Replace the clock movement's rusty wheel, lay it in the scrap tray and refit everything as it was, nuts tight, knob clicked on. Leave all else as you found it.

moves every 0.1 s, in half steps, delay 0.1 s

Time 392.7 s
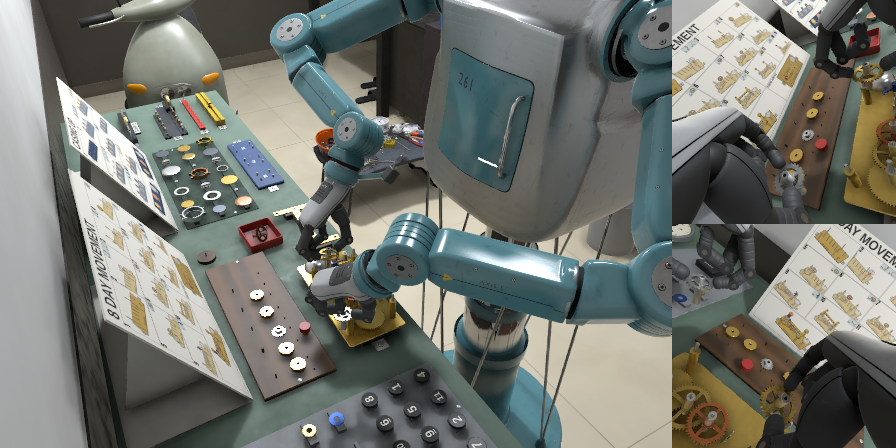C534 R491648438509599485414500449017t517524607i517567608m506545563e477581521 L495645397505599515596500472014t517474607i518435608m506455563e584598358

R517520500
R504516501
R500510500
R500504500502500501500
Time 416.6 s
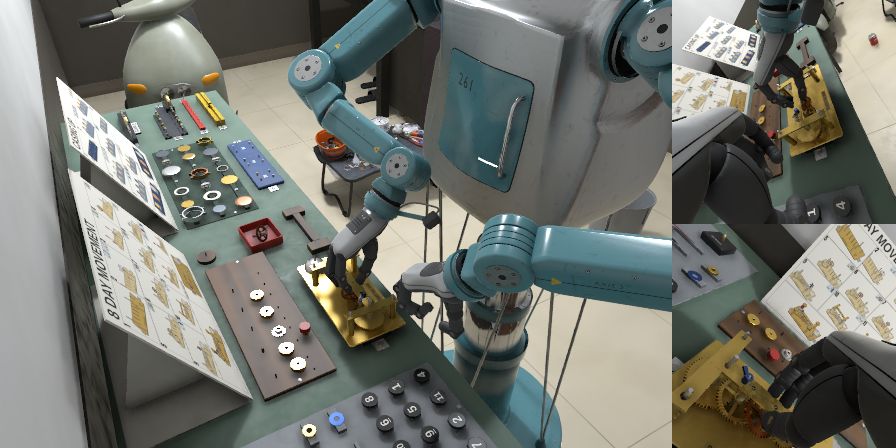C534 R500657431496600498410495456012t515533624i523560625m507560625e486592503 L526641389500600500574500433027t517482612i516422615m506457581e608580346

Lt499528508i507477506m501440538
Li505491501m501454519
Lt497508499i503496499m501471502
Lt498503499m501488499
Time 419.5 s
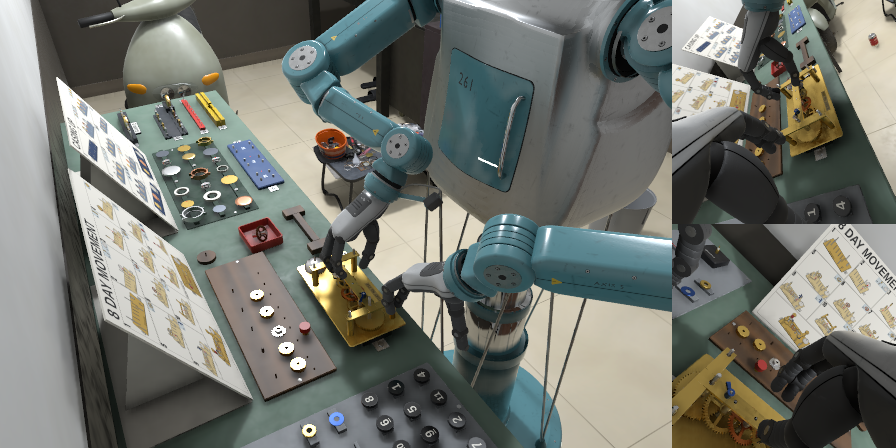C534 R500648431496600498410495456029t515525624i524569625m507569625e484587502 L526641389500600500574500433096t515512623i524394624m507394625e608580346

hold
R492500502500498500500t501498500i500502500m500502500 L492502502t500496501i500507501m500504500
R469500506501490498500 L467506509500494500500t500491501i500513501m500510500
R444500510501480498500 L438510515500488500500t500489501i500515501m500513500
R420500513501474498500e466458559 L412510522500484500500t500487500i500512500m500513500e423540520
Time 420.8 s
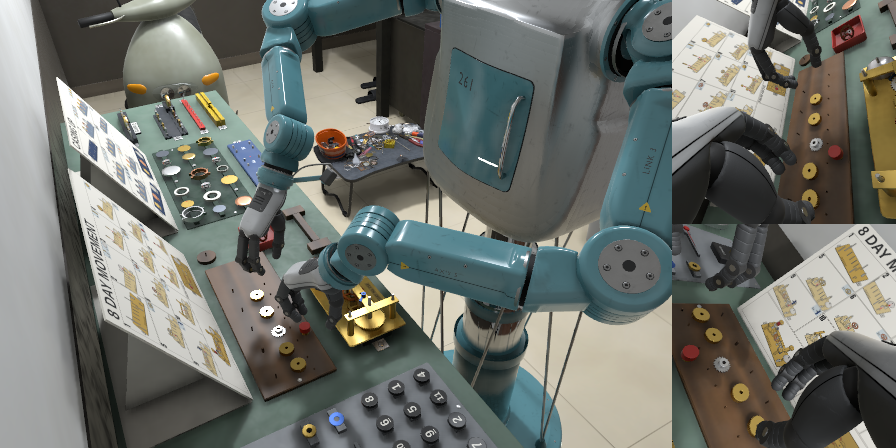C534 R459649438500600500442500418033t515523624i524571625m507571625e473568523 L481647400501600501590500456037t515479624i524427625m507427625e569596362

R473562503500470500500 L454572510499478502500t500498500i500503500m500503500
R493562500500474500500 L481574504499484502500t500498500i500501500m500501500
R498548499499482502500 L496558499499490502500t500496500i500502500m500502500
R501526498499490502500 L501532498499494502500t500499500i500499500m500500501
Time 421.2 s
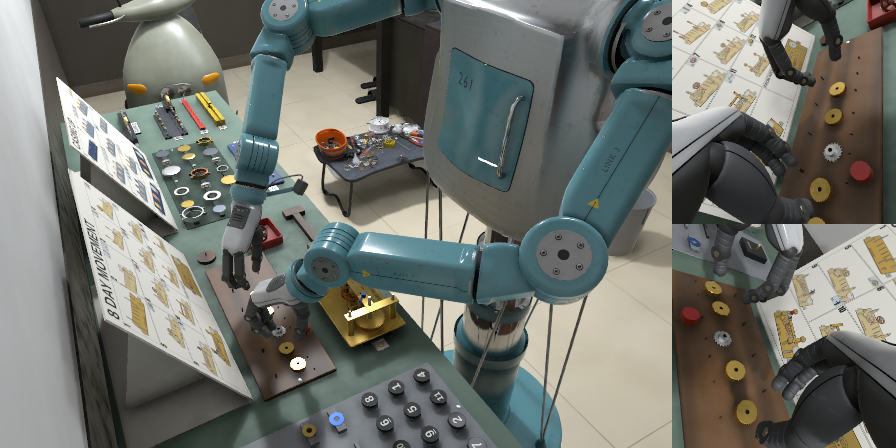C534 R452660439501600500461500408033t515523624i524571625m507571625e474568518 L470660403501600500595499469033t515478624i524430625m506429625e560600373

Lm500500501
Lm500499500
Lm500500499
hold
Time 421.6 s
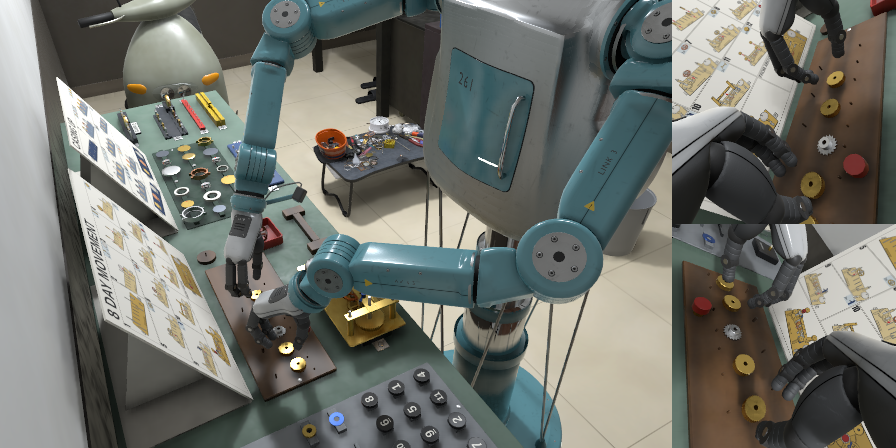C534 R452663439500600500466500406033t515523624i524571625m507571625e474569515 L470664403500600500596500472033t516477624i524429626m506429626e561602375

R506510499 L503510507
R514524497 L505524513
R514530497 L505530513
R508526498 L503526507
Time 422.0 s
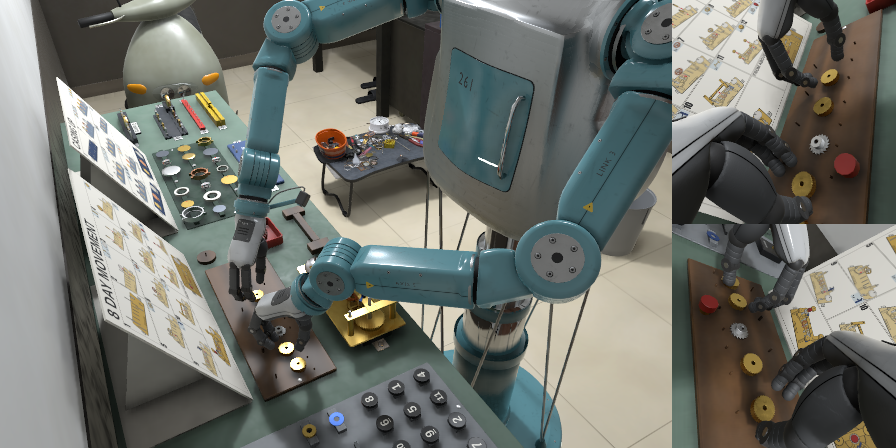C534 R454667439500600500465500406033t515523624i524571625m507571625e475572515 L471667405500600500596500472033t515477624i524429626m506429625e561603376

R503516499 L499516502
hold
L500500500
hold
hold
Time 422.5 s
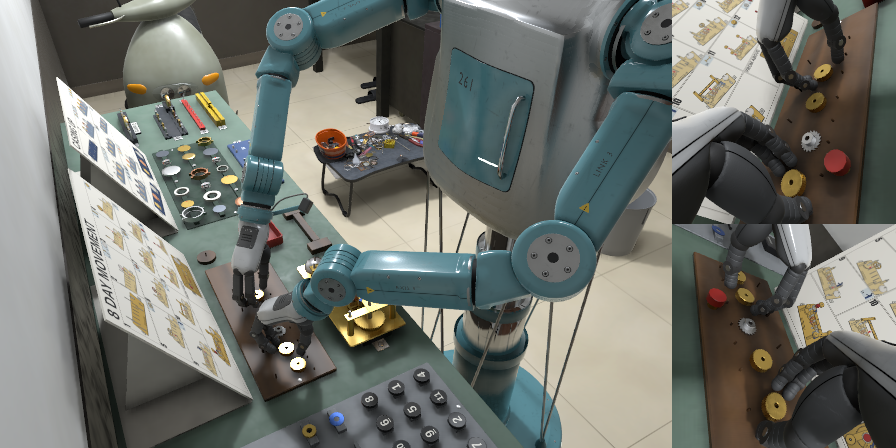C534 R454669439500600500465500406033t515523624i524571625m507571625e476575515 L471670405500600500596500472033t515477624i524430625m506429625e561604378

Rt500503500i500497500m500497500 Lt500496500i500504500m500503500
R498500499500498500500t500509500i500492500m500491500 L500500500500498500500t500495500i500505500m500509500
Rt500501500i500501500m499500500 Li500505500m500510500
R500500500500502500500t500505499i500499499m500498499 L500500500500500500500t500495500i500506500m500504500
Rt500501500i500497500m500497500 L500500500500502500500t499496500i500506500m500503500
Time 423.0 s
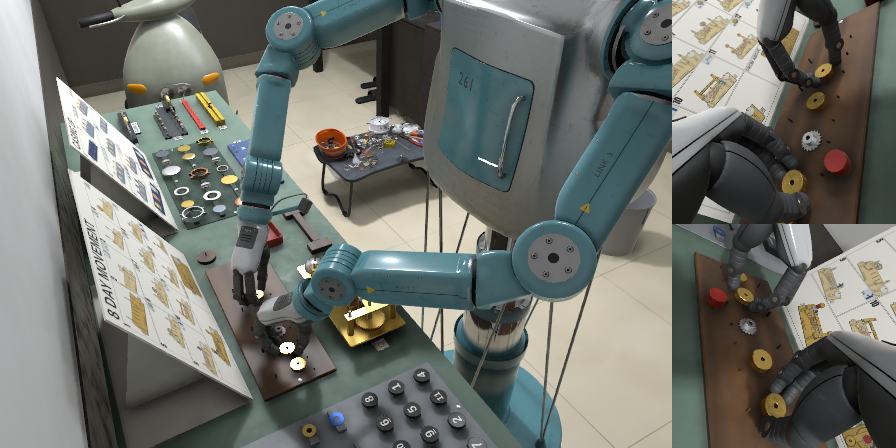C534 R454669438500600500466500406025t515527624i524568625m506567625e476574514 L471670405500600500596500473022t516473624i524434626m506437625e561604378

Ri500497501m500496501 Lt500498499i500501499m500501499
Rt500502501i500497501m500497501 Lt500495498i499501499m500504499
Rt500503500i500495500m500496500 Lt501490497i499503499m500506498
Rt500501501 Lt501489497i499504499
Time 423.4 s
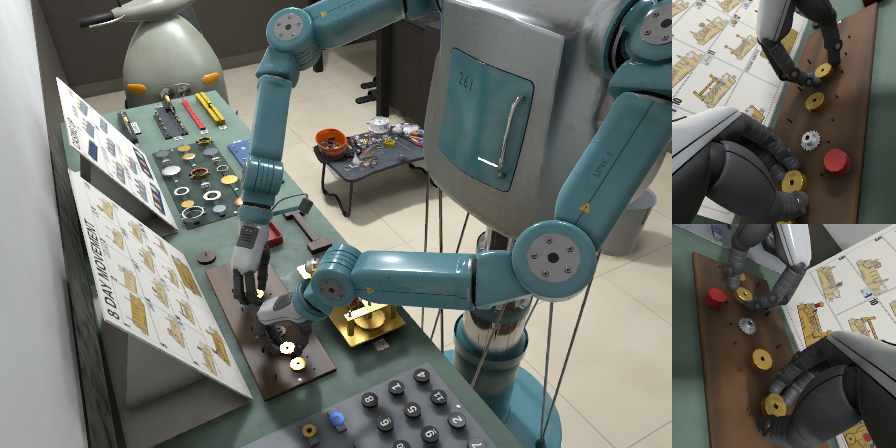C534 R454669439500600500465500406020t516529624i524565626m506564626e476575515 L471670405500600500596500472019t515471624i524437625m506437625e561604378

Rt500503499i500497499m500498499 L500498500i499505499m500507498
R500494500t500508497i499497498m500497498 L500492500
R500486500t501513496i499496498m500496498 L500486500
R501476498t501511497 L500476500m499507497
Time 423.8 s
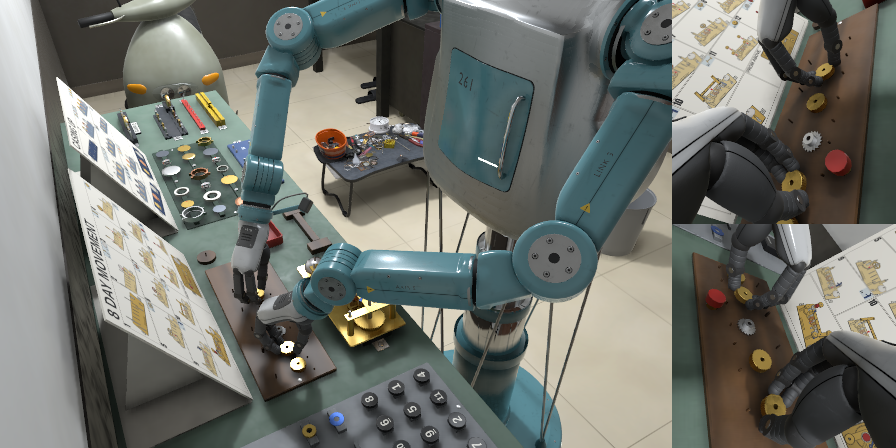C534 R454669439500600500465500406018t515530624i524563625m506562625e476575515 L471669405500600500596500472017t516470624i523438625m507438626e561604377

R500468500i499494499 L500468500
R500462500 L499462502
R500460500m499495498 L500460500
R500474500t501510497 L500474500
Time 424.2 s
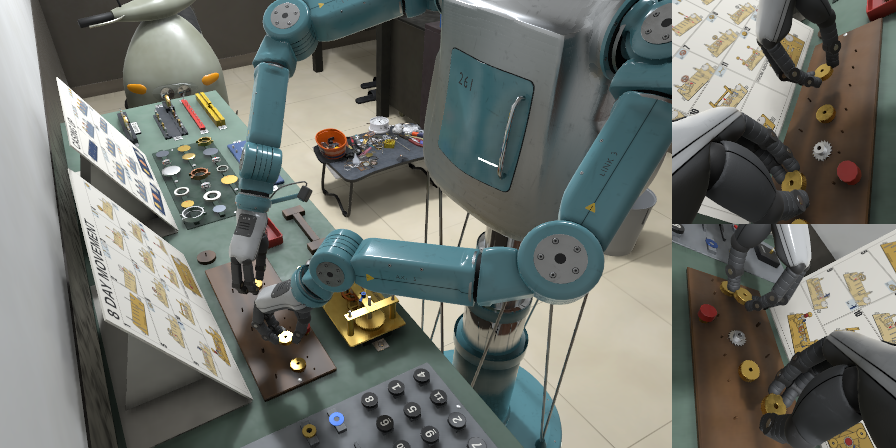C534 R454662438500600500465500406017t515531624i524563626m507562625e474571518 L471662405500600500596500472017t516470624i523438625m506438625e561603375

L500490500
hold
hold
hold
R502474501500498500500 L500482500
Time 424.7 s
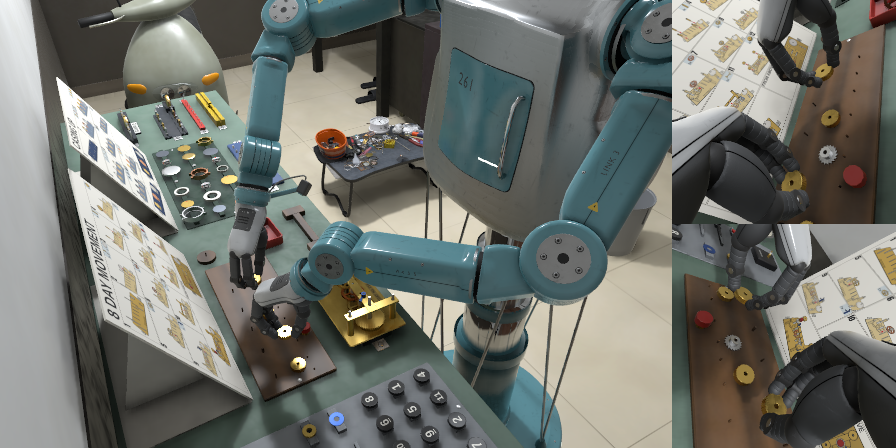C534 R454659438500600500465500406017t515531624i524563626m506562625e474569519 L471659405500600500596500472017t516470624i523438625m506438625e561602374

R504452501500496500500 L504462501
R515448503500484500500 L521448505e513484470
R531458504501470498500e493458510 L545448509
R538472505500464500500e497482515 L567466515t499490498i500504499
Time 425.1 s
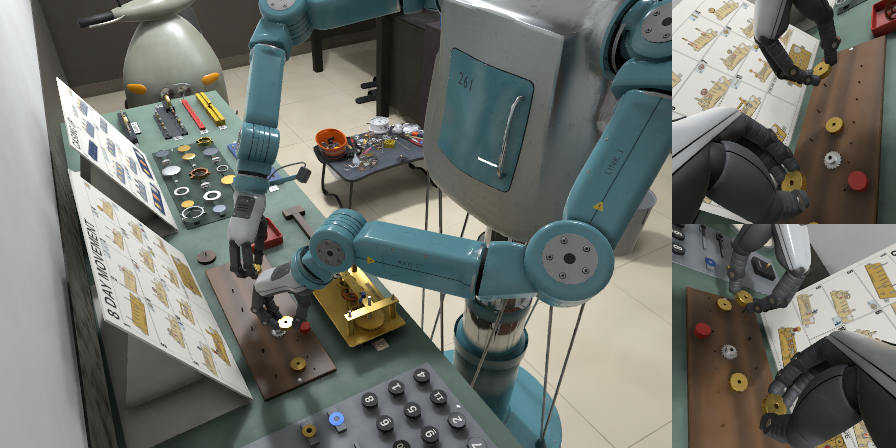C534 R456652439500600500470500405017t515531624i524563626m506562625e472563520 L473653405500600500596500472017t516470624i523438625m506438625e563600371

R540488506500462500500e500502517 L582488518501500498500
R539498507500460500500 L586500521
R540500506500460500500 L581506520
R540500506500460500500 L561514513
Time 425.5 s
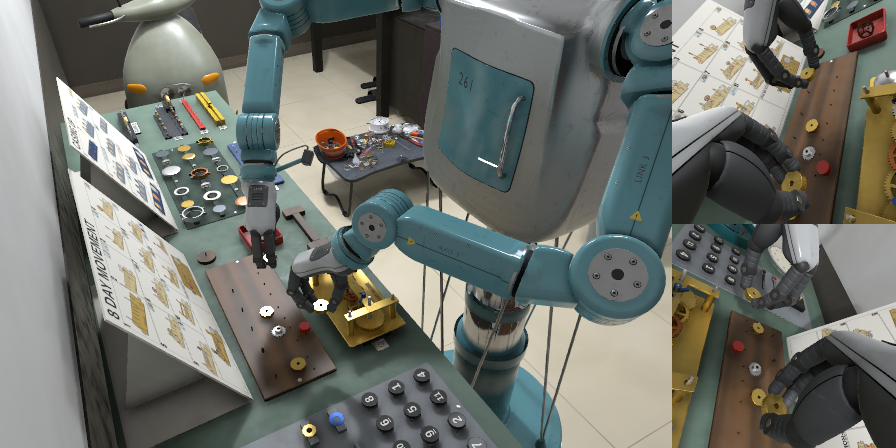C534 R464648440500600500497500400017t515531624i524563626m506562625e472561524 L489648409500600500596500472017t515471624i524439625m506438625e574601364

R540500506500460500500 L540520509
R540502506501462498500 L518516505
R539502507501462498500
R539502507500462500500
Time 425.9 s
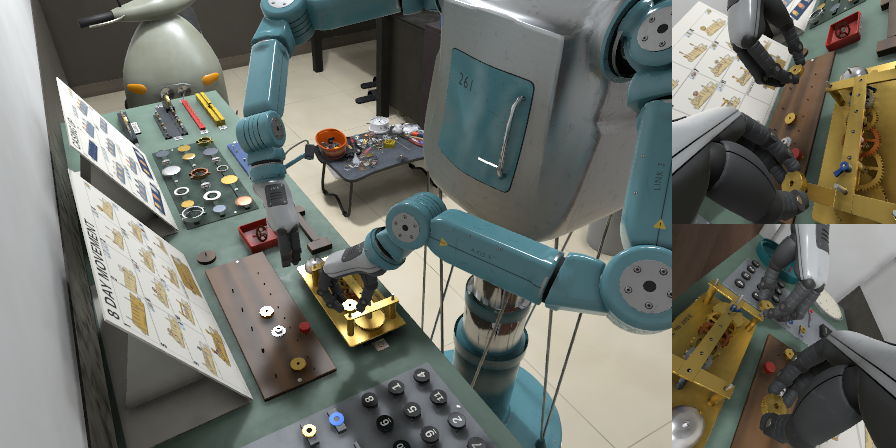C534 R472648441500600500525500403017t515531624i524563626m506562625e473566526 L498652411500600500596500472017t515471624i524439625m506438625e581603363

R537504506500462500500
R534512504500466500500
R527520504500466500500e504518483
R516516501500444500500e506522463
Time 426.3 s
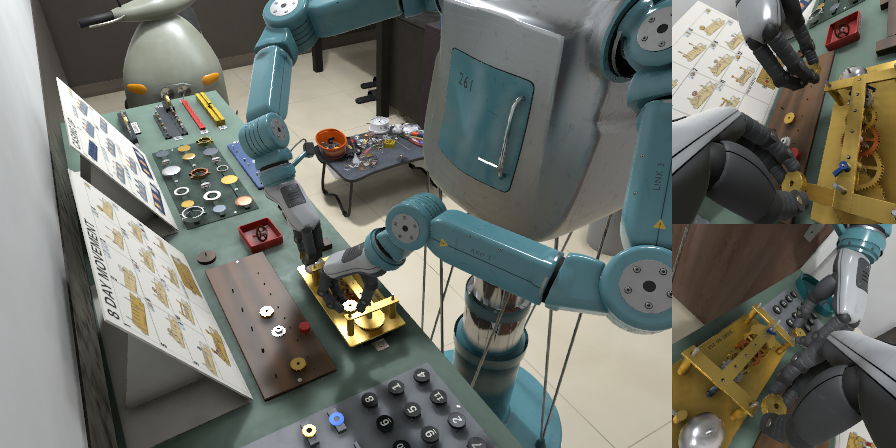C534 R480650442500600500550500413017t515531624i524563626m506562625e474571525 L498652411500600500596500472017t515471624i524439625m506438625e581603363

R504506501500418500500e511524439
R501500498500406500500
R500500500500402500500 L500500500500494500500
R500500500500402500500m501496499 L500500500500464500500
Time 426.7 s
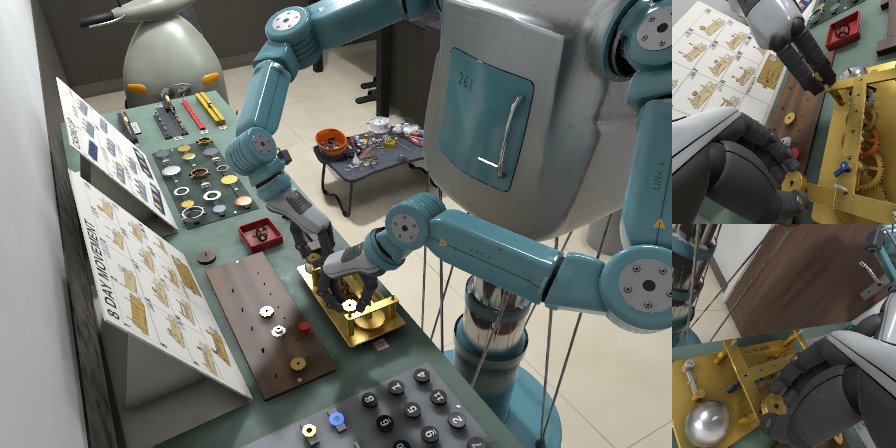C534 R482652443500600500587500450017t515531624i524563626m506562625e476575514 L498652411500600500596500472017t515471624i524439625m506438625e581603363

R500500500500402500500e529496398 L500500500500432500500
R500500500502402501500 L502500501500416500500
R497498501501402503500 L500500500499410502500
R497500501501402503500 L500500500499410502500
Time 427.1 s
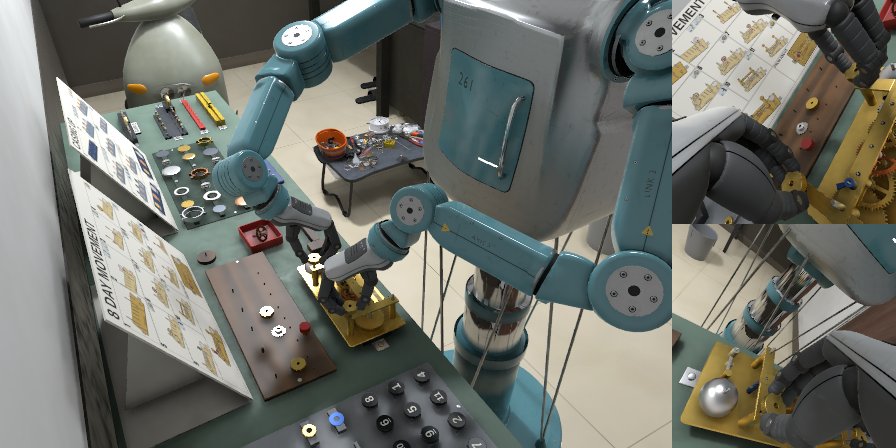C534 R482652443501600500598499519017t515531624i524563626m507562625e482576494 L498652411501600500599499512017t515471624i524439625m506438625e582610371

R497500501501400503500e536504445 L499500502500410500500e467534582
R499500502501400503500e530514465 L499498502498410499500
R497500501501408503500e519518484 L500498500498416499500
R498500499501442503500 L502500501498446499500t501489497i500502499m500507497
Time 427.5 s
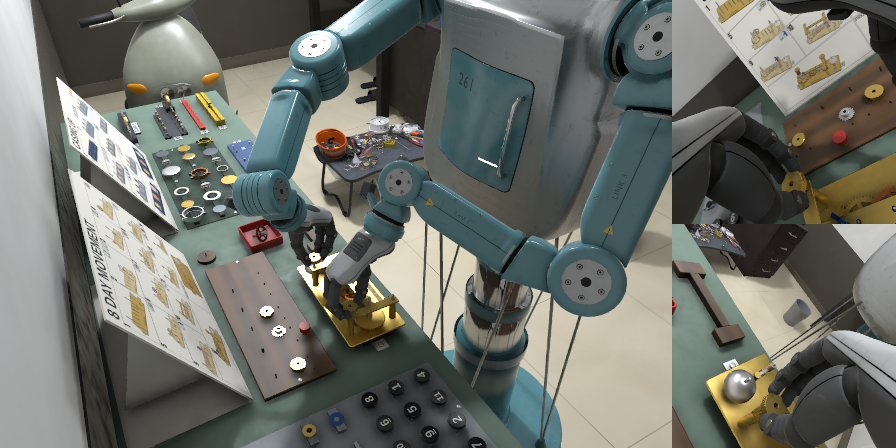C534 R482652443501600500561500579017t515531624i524563626m507562625e489577482 L498652411500600501571499570017t515471624i524439625m506438625e576618388

hold
L500500500
R498500499
R497500501500500500500
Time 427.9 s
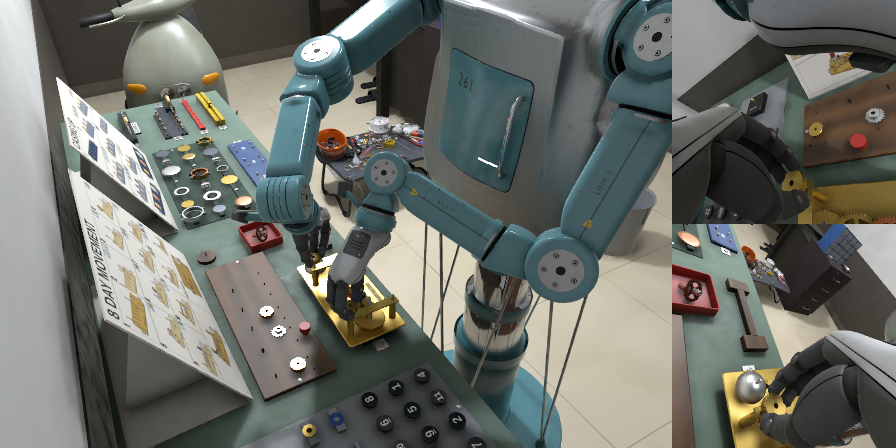C534 R482652443500600500539500592017t515531624i524563626m507562625e490579481 L498652411500600500553499585017t516470624i524438625m506438625e572619394

hold
R500500500
L500502500
R500504500 L500504500
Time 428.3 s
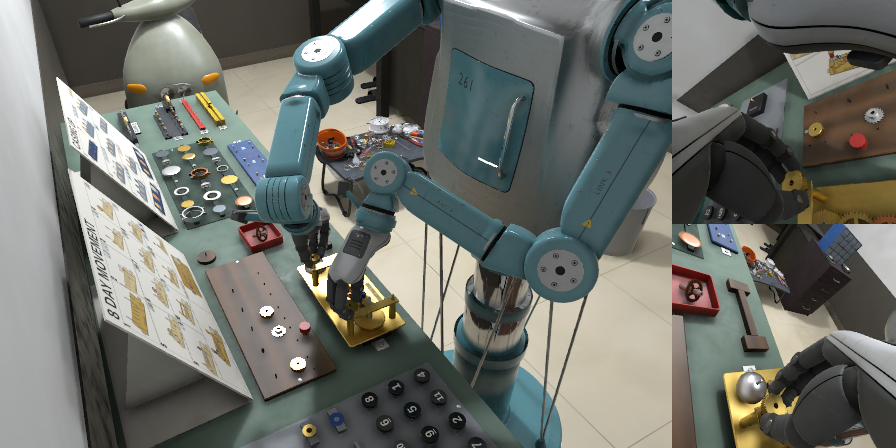C534 R482652443500600500539500592017t515531624i524563626m507562625e490579481 L498652411501600500553500585017t516470624i524438625m506438625e572619394

R500508500 L500508500
R500508500 L500508500
R500506500 L500506500
hold
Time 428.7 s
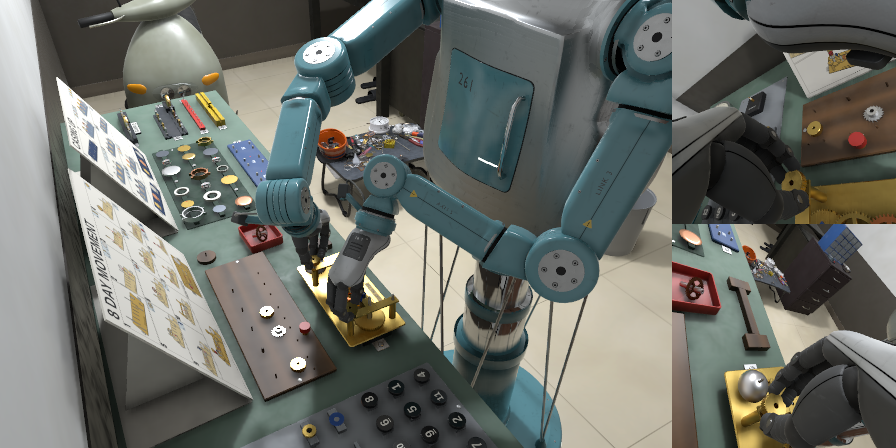C534 R482653443500600500539500592017t515531624i524563626m507562625e491579480 L498653411501600500553500585017t516470624i524438625m506438625e573619395

hold
hold
R500502500 L500502500
R500504500 L500504500
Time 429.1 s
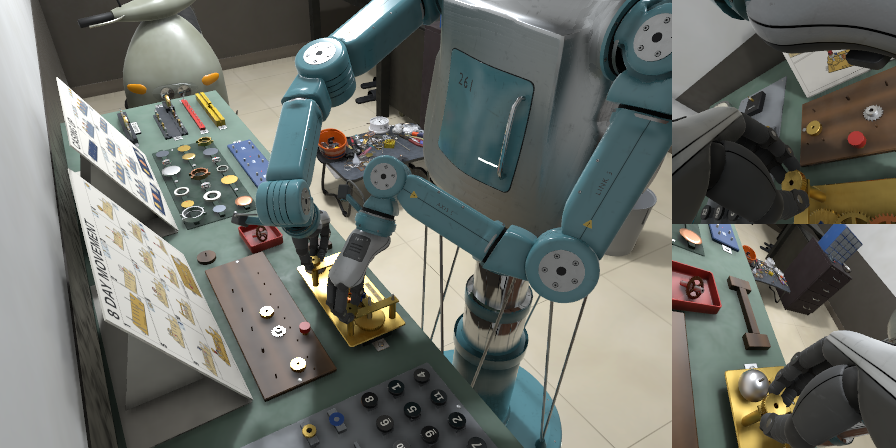C534 R482653443500600500539500592017t515531624i524563626m507562625e491579480 L498653411501600500553500585017t516470624i524438625m506438625e573619395

R502506501 L500506500
R502506501500508500500 L500506500500506500500
R500504500500544500500 L500504500500544500500
R500502500500584500500 L498502499500584500500
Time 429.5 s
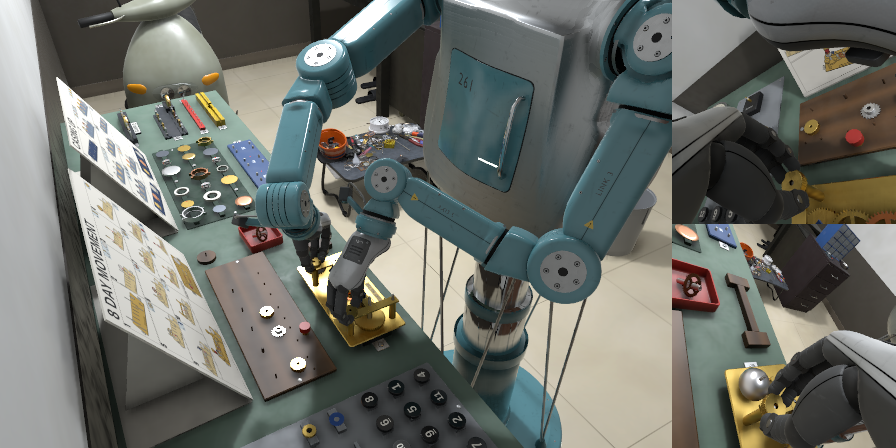C534 R482654443500600500544500590017t515531624i524563626m507562625e492580480 L498655411501600500557499582017t516470624i524438625m506438625e573620394

R500500500500604500500 L500500500502604501500e542466398
R499500502500608500500 L500500500502610501500
R499500502500610500500 L500500500502610501500
R500500500500610500500e461520602 L500500500502610501500
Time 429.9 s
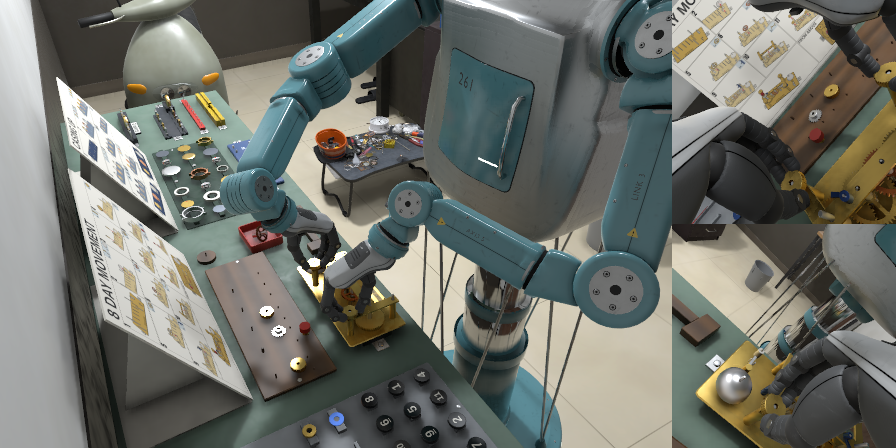C534 R482655443500600500593500536017t515530624i524563626m507562625e488583488 L498655411501600500598500520017t516470624i524438625m506438625e581613376

R500500500500608500500t503511497i499494498m499496498 L501500503501608498500
R500500500500604500500 L502500501501604498500
R501500503497600501500 L500500500503600499500
R501500503497598501500e494508603 L500500500503596499500e449444479
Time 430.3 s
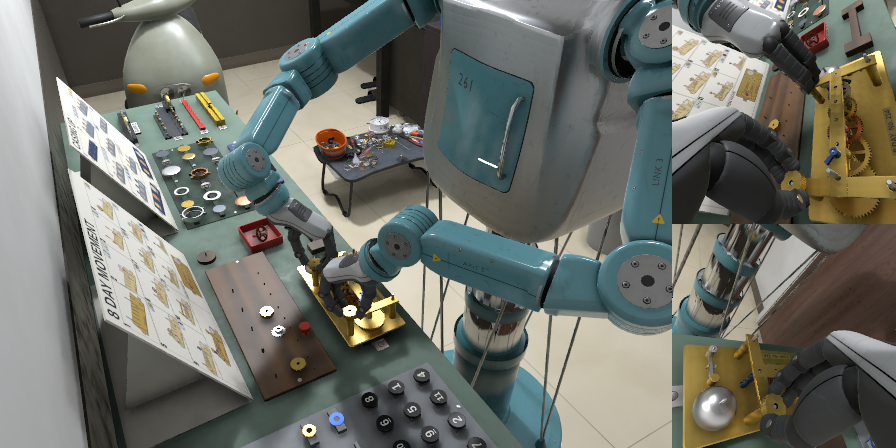C534 R482655443500600501592501460017t515530624i524563625m506561625e482588509 L498655411501600499584499446017t516470624i524438625m506438625e579600361

R500500500500596500500 L500500500500596500500
R500500500500594500500 L500500500500596500500
R502500501500594500500 L500500500503596499500t498490497m500507497
R502500501498590499500e514516556 L500500500503592499500
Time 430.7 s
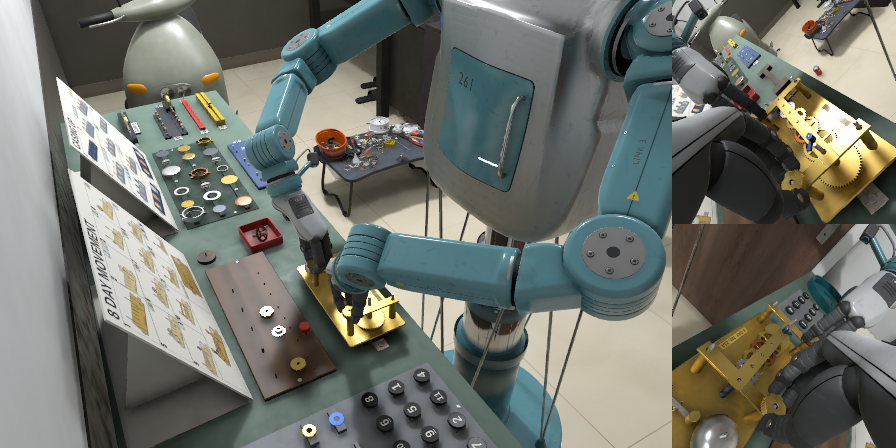C534 R482655443499600501544501410017t515531624i524563625m506562625e482589529 L498655411500600499530499405017t517470624i524438625m506438625e568591360

R502500501498588499500 L501500503500590500500
R503500499500592500500 L501500503500592500500
R503500499500596500500 L500500500500596500500
R501500498499602502500 L502500501500602500500e420468576
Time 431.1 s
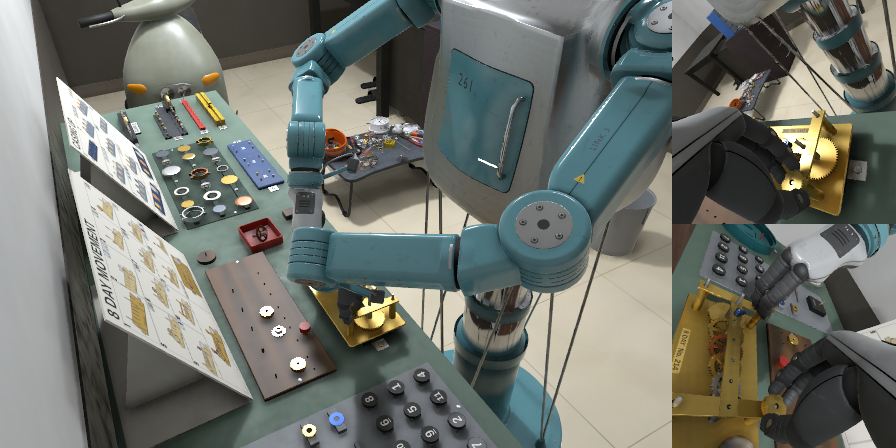C534 R482655443501600500480501402017t515531624i524563625m506562625e486594538 L498655411500600501465501406017t517470624i524438625m506439625e553590370

R501500498501608503500 L502500501497608501500
R501500498502612501500 L500500500497610501500
R501500498502612501500 L500500500498610499500
R499500497502610501500 L500500500498610499500
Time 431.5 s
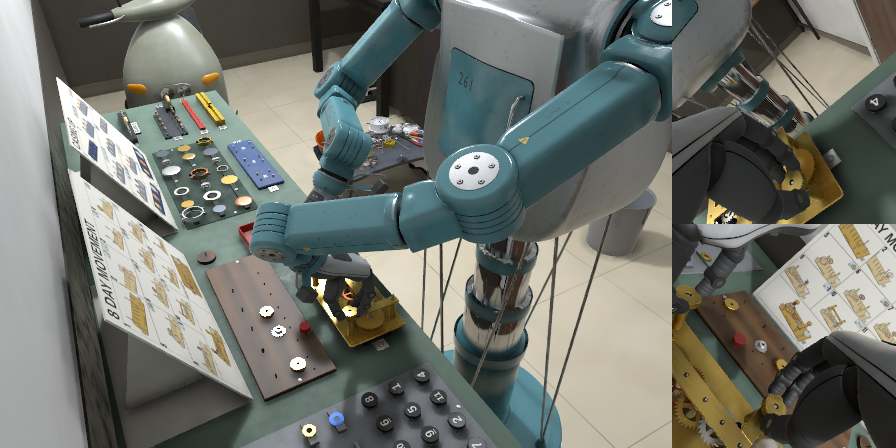C534 R482655443501600500417500444017t515530624i524563625m506562625e497608532 L498655411500600501409500458017t516470624i524438625m506439625e539584387

R501498498502610501500e554538401 L500498500499610502500
R501498498502584501500t504511497m500497499 L500500500499584502500t497489497
R501498498503540502500 L500500500500540500500
hold
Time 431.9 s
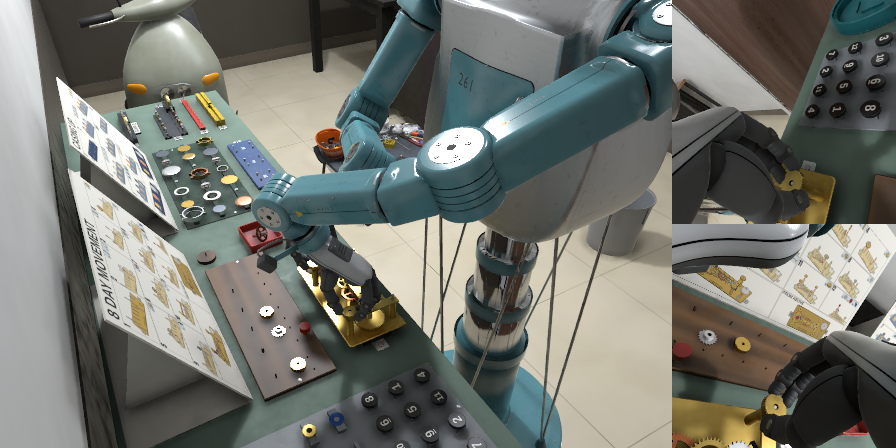C534 R482655443500600499400500507017t515530624i524562625m506561625e508616515 L498655411500600500403500523017t516470624i524438625m506439625e534582395

hold
Rt502508498i499496499m500498499 L500498500500498500500t499493498i499502500m500505498
R500498500500498500500t501502500i500499500m500499500 L500498500500496500500t500498500i500501500m500502500
R500498500500496500500t500499500i500501500m500501500 L500498500500496500500t500501500i500499500m500499500
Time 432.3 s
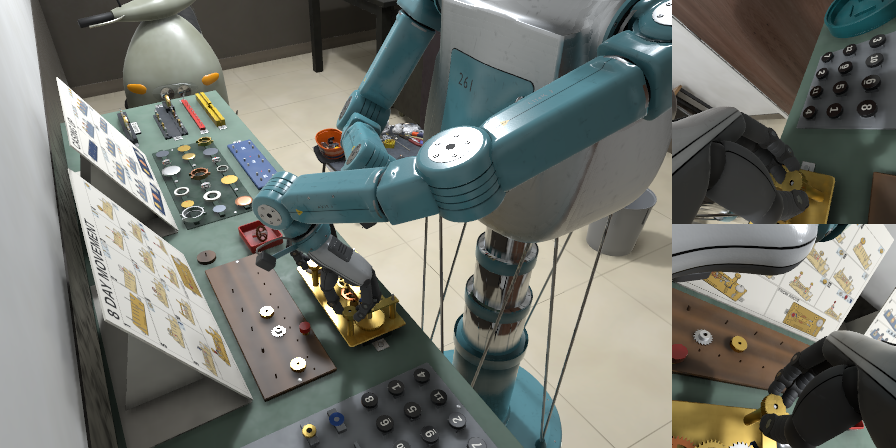C534 R482655443500600500400500508017t515530624i523563625m506562625e509617514 L498655411500600500403500524018t515471624i524438625m506438625e534582395

R500498500500488500500t500499500i500501500m500502500 L500498500500488500500t500501500m500499500
R499500497501454498500t500498500i500502500m500502500 L500500500500454500500t500502500i500498500m500498500
R500500500501416498500t500498500i500502500m500503500 L500500500500416500500t500502500i500497500m500498500
R499502502500396500500t500497500i500503500m500503500e444460590 L500502500500396500500t500503500i500496500m500497499e520510460
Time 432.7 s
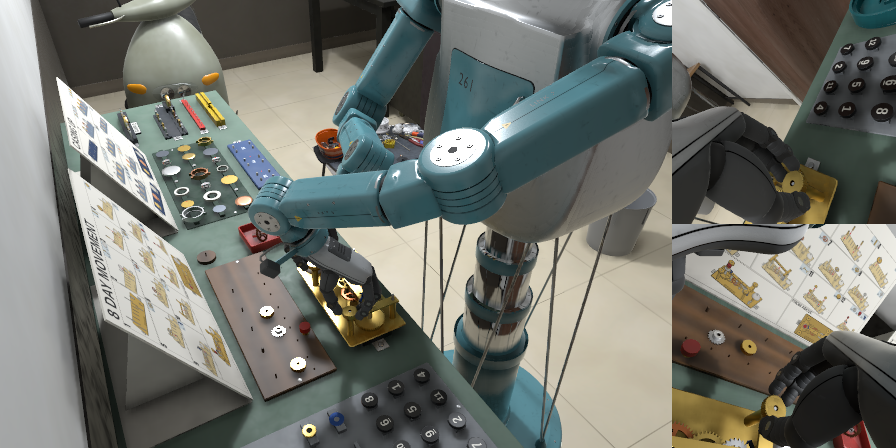C534 R482654442500600500401500484022t515528624i524565626m506564625e507616517 L498654411500600500400500500022t515473624i524436625m506436626e534582395

R502502501500390500500 L500502500500390500500t500502500
R502500501499390497500 L500500500500390500500m500497500
R502500501499392497500i500502500m500502500 L500500500500392500500
R500500500498396499500m500502500e442428530 L500500500500396500500i500499500e570522417
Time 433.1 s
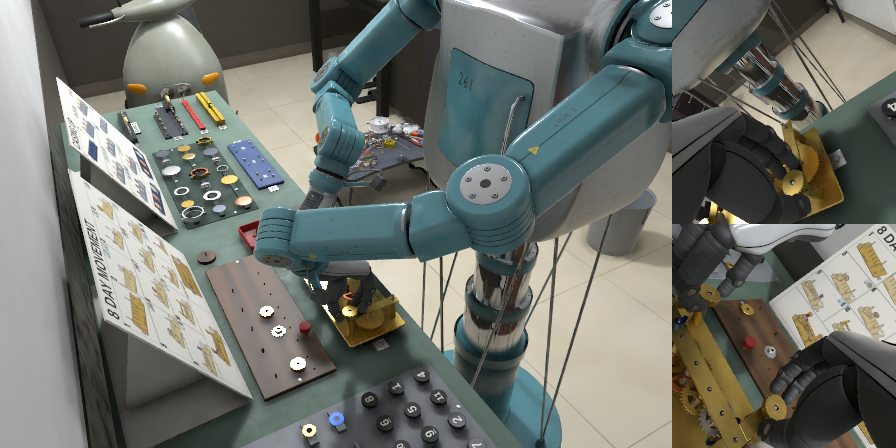C534 R482654443500600501442501419027t515525624i524567626m506567625e495606534 L498655411500600500430500429027t515475624i524433625m506433625e541586383

R500500500498398499500 L501500498500400500500m500499500
R497500501499404497500 L503500499502406501500
R497500501499410497500 L502500501502410501500
R497498501499412497500 L502500501502412501500
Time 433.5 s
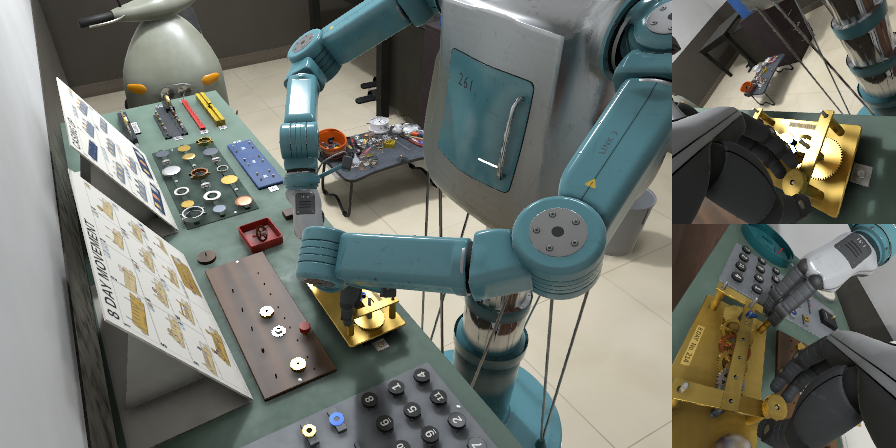C534 R482655443500600501510501401028t515525624i524569626m506568625e484592537 L498655411500600499494499400028t515475624i524432625m506431625e556590368

R497498501500410500500 L500500500500410500500e566502458
R501498498498406499500 L500500500500408500500i500499500
R502498497498406499500 L502500501502408501500e560516481
R501500498498408499500 L503500502502408501500
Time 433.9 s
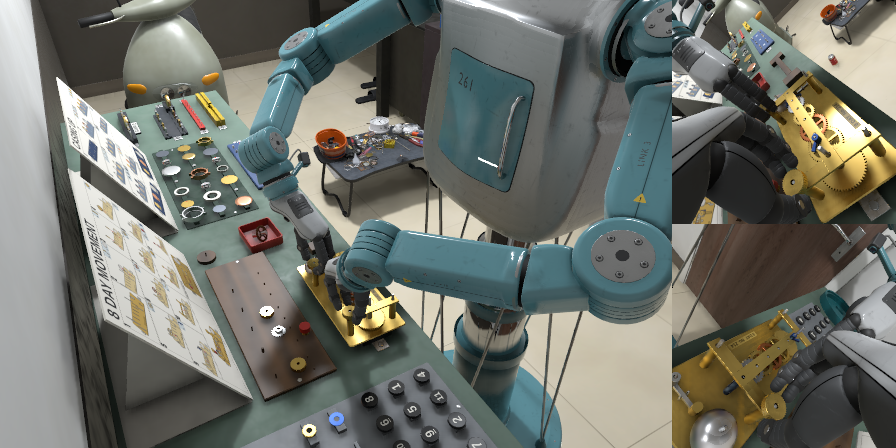C534 R482654443500600500569500428028t515525624i524569626m506568625e481588526 L498655411501600499557499418029t515475624i524431625m506431625e570592359

R500500500500406500500 L502500501502406501500
R500500500500400500500 L497500501500402500500
R500500500502396501500 L497500501500396500500
R500500500501394503500e528474390 L498500499499392502500
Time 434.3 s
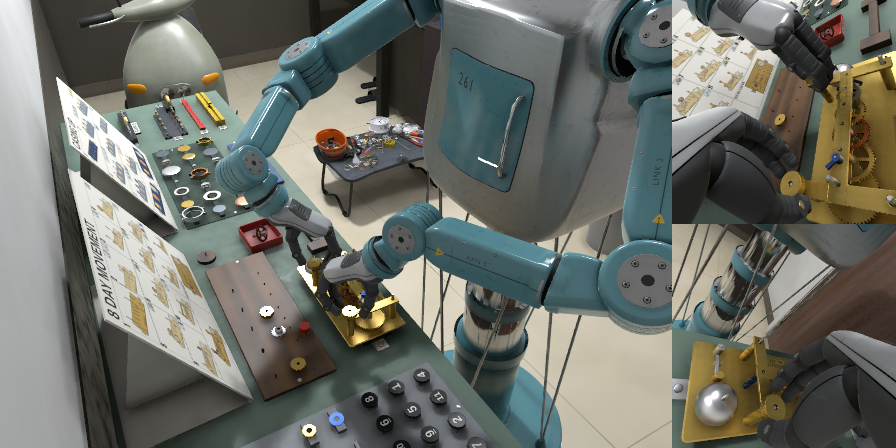C534 R482654443501600499599499490028t515525624i524569626m506568625e482586506 L498655411501600500596499473029t515475624i524431625m506431625e580600361

R500500500501392503500 L499500497499390502500
R500500500501390503500 L498500499500388500500
R500500500502390501500 L498500499498388499500
R497500501502390501500 L500502500497390498500e452536603
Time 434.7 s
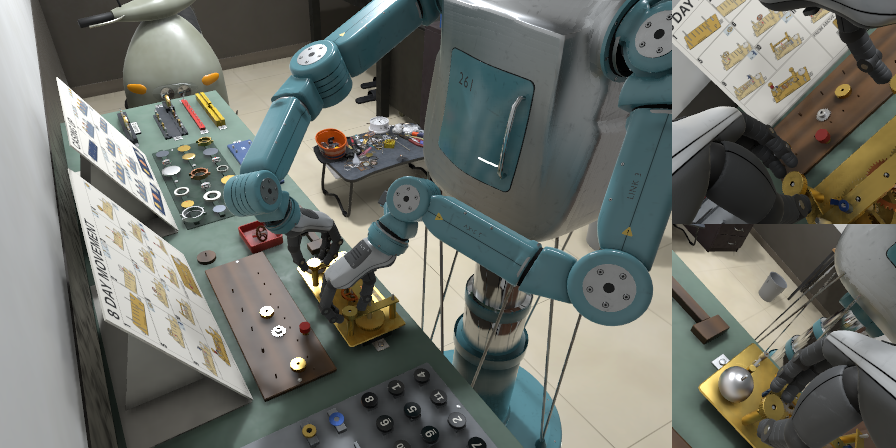C534 R482654443501600499577500563028t515525624i524569626m506568625e489582486 L498654411500600501587500550029t515475624i524431625m506431625e580614377

R497502501502414501500 L502502501497414498500
R500502500500458500500 L501500503498456499500
hold
R500500500499500502500 L502502501
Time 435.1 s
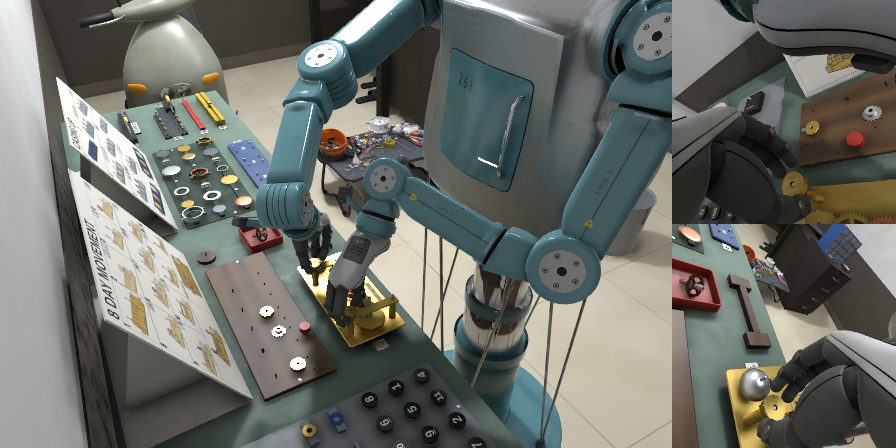C534 R482654443501600500539500592028t515525624i524569626m506568625e492581480 L498654411499600501552500585029t515475624i524431625m506431625e572619393

hold
hold
R500500500500502500500t500502500i500497500m500497500 L500500500498502499500t500497500i500502500m500503500
R500502500500504500500t500504500i500494500m500495500 L501500498500504500500t500495500i500504500m500505500
